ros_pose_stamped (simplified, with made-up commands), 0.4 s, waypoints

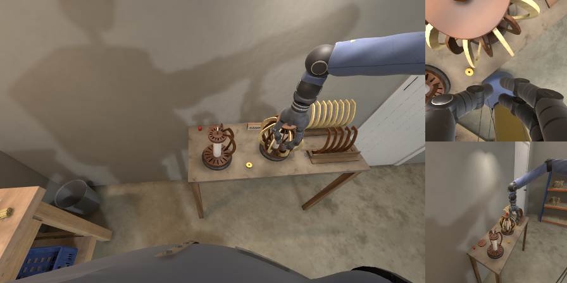R 643 -240 233, -17 5 -98, -52 -85 5, 8, tips 0 -16 176, 15 15 178, -15 15 178. Base. Head 8 53. Camera 132 3 869, 60 9 -80, 14 -99 0
pose: {position: {x: 0.6426, y: -0.2404, z: 0.2333}, orientation: {x: -0.958, y: 0.273, z: 0.088, w: 0.000}}
gripper: {position: 0.0084}
thumb: {thumb_x: 0.0000, thumb_y: -0.0162, thumb_z: 0.1763}
index: {index_x: 0.0152, index_y: 0.0147, index_z: 0.1779}
middle: {middle_x: -0.0152, middle_y: 0.0146, middle_z: 0.1777}
base: {forward: 0.0000, left: 0.0000, turn_left: 0.000}
head: {pan: 0.136, tilt: 0.921}

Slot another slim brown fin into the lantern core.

pose: {position: {x: 0.6385, y: -0.3566, z: 0.2254}, orientation: {x: -0.875, y: 0.475, z: 0.092, w: 0.020}}
gripper: {position: 0.0102}
thumb: {thumb_x: 0.0000, thumb_y: -0.0168, thumb_z: 0.1763}
index: {index_x: 0.0152, index_y: 0.0149, index_z: 0.1779}
middle: {middle_x: -0.0152, middle_y: 0.0148, middle_z: 0.1776}
base: {forward: 0.0000, left: 0.0000, turn_left: 0.001}
